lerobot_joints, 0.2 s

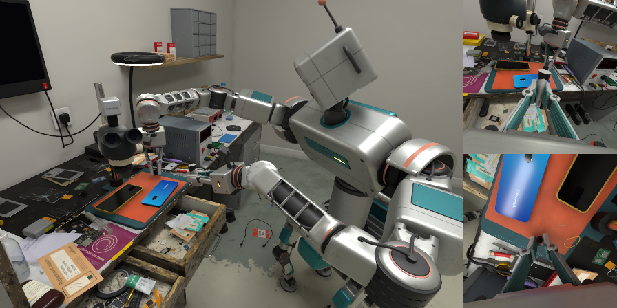R joints 141 34 -104 64 -112 111 88, 787 -337 142, 0 0 -100, 100 -9 0, 15. L joints 120 32 -82 114 -140 39 30, 694 -88 231, 46 -82 -34, -87 -49 0, 15. Torso joints 75. Camera 894 608 654, -39 -82 -43, -91 41 3
{"right_j1.pos": 141.3, "right_j2.pos": 34.5, "right_j3.pos": -104.3, "right_j4.pos": 64.4, "right_j5.pos": -112.3, "right_j6.pos": 110.6, "right_j7.pos": 87.8, "right_grip.pos": 10, "left_j1.pos": 119.5, "left_j2.pos": 31.6, "left_j3.pos": -81.9, "left_j4.pos": 113.6, "left_j5.pos": -140.1, "left_j6.pos": 38.7, "left_j7.pos": 29.7, "left_grip.pos": 10, "t1.pos": 75.0}

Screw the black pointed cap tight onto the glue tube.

{"right_j1.pos": 142.6, "right_j2.pos": 34.2, "right_j3.pos": -104.5, "right_j4.pos": 64.2, "right_j5.pos": -112.2, "right_j6.pos": 111.9, "right_j7.pos": 87.1, "right_grip.pos": 8, "left_j1.pos": 119.5, "left_j2.pos": 31.7, "left_j3.pos": -81.9, "left_j4.pos": 113.7, "left_j5.pos": -140.1, "left_j6.pos": 38.7, "left_j7.pos": 29.8, "left_grip.pos": 9, "t1.pos": 75.1}
